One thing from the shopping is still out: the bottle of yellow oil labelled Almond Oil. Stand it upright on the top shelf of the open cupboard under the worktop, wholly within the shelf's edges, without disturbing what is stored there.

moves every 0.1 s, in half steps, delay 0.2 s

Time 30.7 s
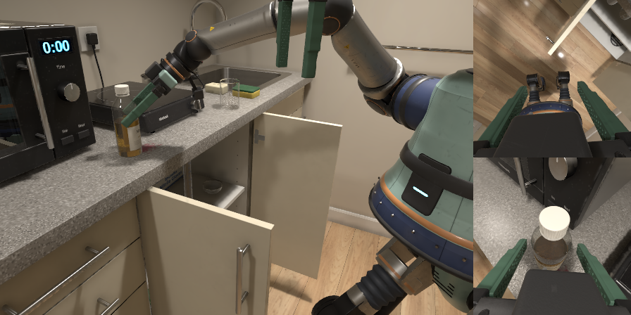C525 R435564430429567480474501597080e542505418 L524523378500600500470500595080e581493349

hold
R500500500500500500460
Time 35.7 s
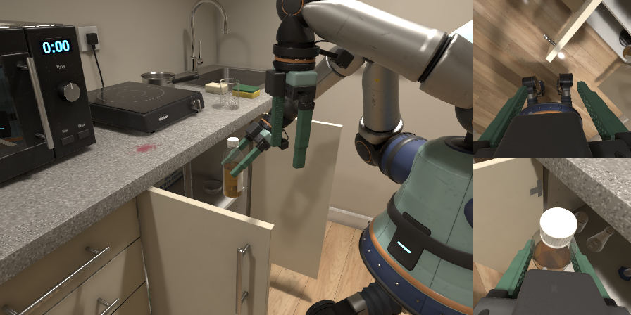C525 R496604446432567471461500592054e572517422 L524560378500600500470500595080e581528347

R500538500e500540500 L500540500e500538500
R500538500e500540500 L500538500e500540500
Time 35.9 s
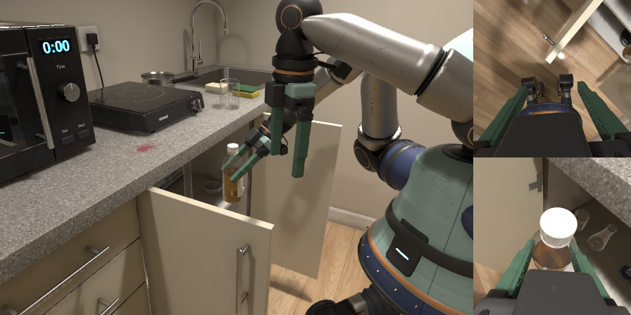C525 R496609446432567471461500592054e572523422 L524565378500600500470500595080e581534347

R501536501e503540500 L501536499e500540500
R501530501e507538499 L501532499e497544506
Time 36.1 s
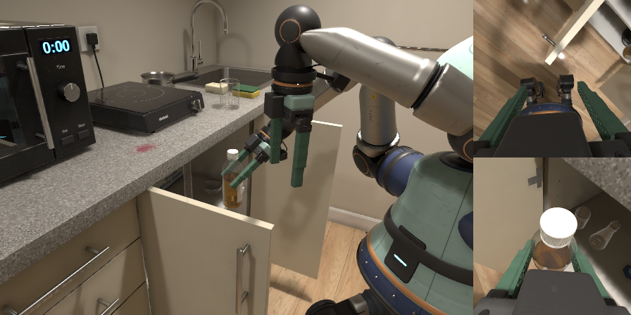C525 R496613446432567471461500592054e572525422 L524569378500600500470500595080e581536347

R501522499e511534497 L500524500e496542510
R500512500e507520499 L501514501e497524508
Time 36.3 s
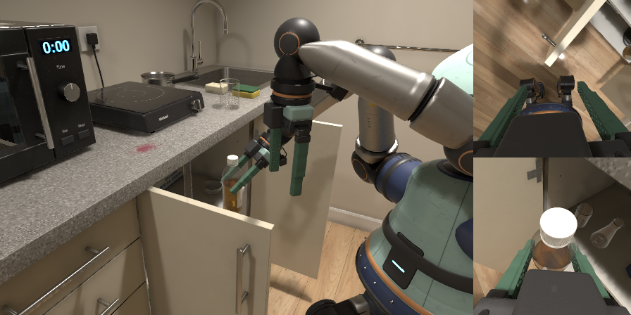C525 R496617446432567471461500592054e572530422 L524573378500600500470500595080e581541347

R500504500
L500500500
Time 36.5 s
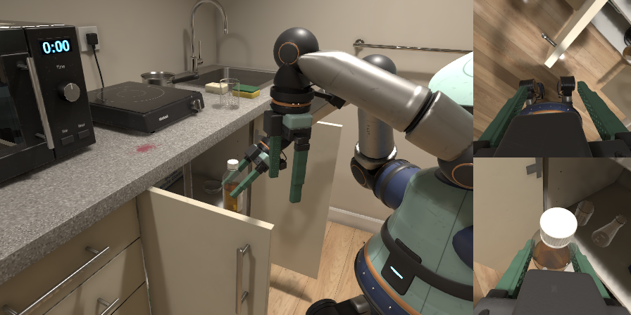C525 R496620446432567471461500592054e573534422 L524576378500600500470500595080e581546348

hold
hold
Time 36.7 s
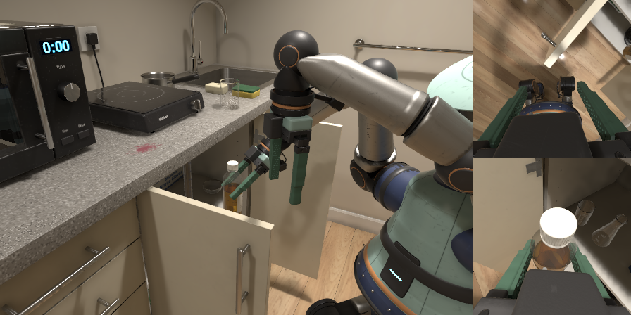C525 R496620446432567471461500592054e574534422 L524576379500600500470500595080e581547349

hold
R490506507500508500500
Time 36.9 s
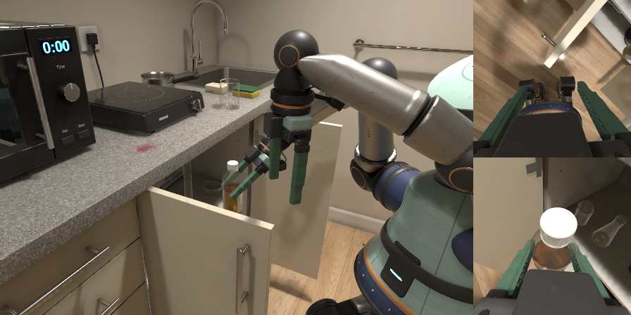C525 R496620446432567471461500592054e574534422 L524576378500600500470500595080e581547349

R479514518500516500500
R470524532500522500500
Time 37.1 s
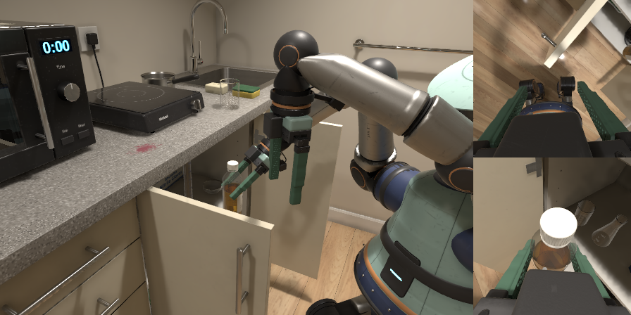C525 R496620446431567472462500592054e573535422 L524576378500600500470500595080e581547349

R467534546499528501500
R467544560500532503500
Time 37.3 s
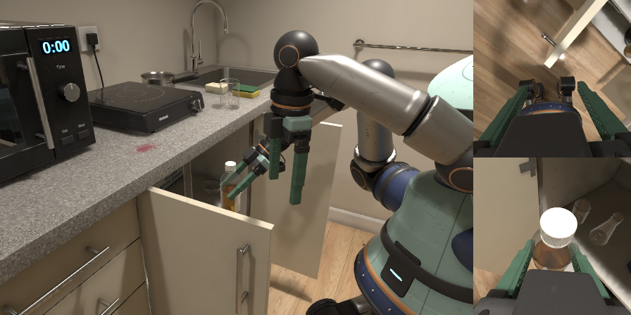C525 R493622449430567477468500595054e569536421 L524576378500600500470500595080e581547349

R472552572501534501500
R479554579500530500500
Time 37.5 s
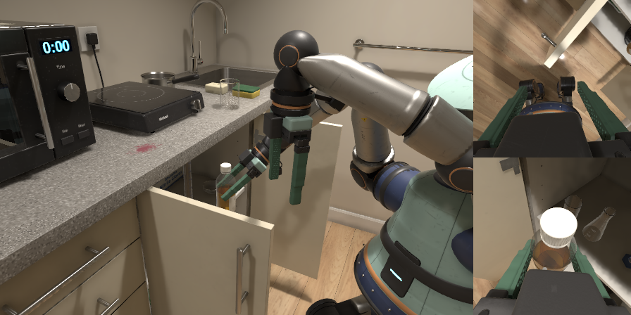C525 R490625453428567482476501597054e566537422 L524576378500600500470500595080e581547349

R485554582500528500500
R487556585500526500500e433540540
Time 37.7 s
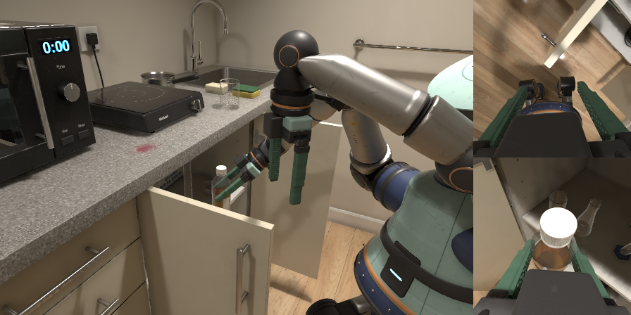C525 R486633462426567494491500600054e555543424 L524576378500600500470500595080e581546349

R490556585500524500500e437542544
R495554583500522500500e443544544
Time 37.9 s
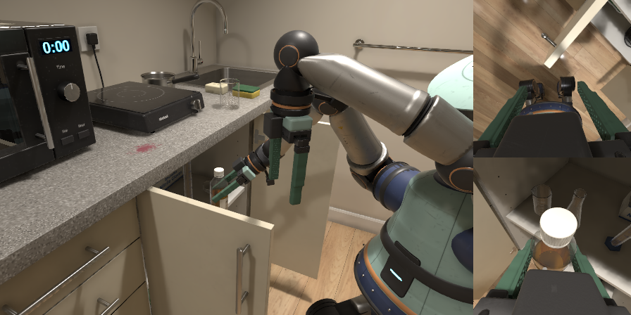C525 R485637469425567499499500600054e551545425 L524576378500600500470500595080e581546349

R497550575500518500500e451544542
R501538561500514500500e464536535
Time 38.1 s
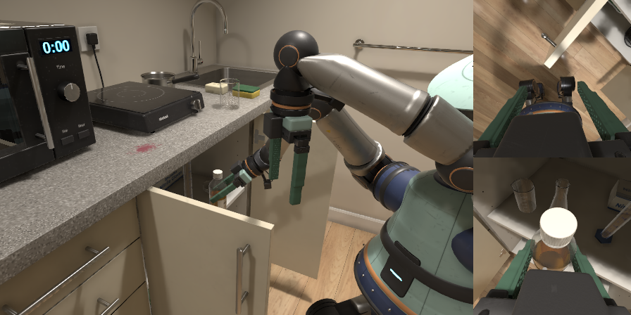C525 R484644478426567506508501600054e544550431 L524576378500600500470500595080e581546348

R501528547501510499500e474528528
R501516524e487514515
